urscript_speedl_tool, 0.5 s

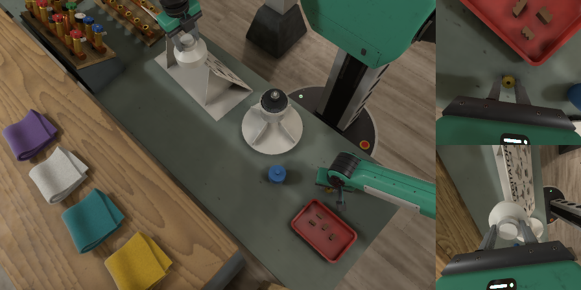R -169 713 634, 1 100 0, 78 -1 63, 51. L 255 1058 275, 0 100 1, -96 0 26, 28. Camera 1076, -10 92 39, 99 11 0

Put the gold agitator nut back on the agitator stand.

speedl(in_tool([0.000, 0.000, 0.000, 0.00, 0.00, 0.00]), a=5) # right
rq_move(159) # right
speedl(in_tool([-0.042, 0.054, -0.085, 0.00, 0.00, -0.85]), a=5) # left
rq_move(255) # left
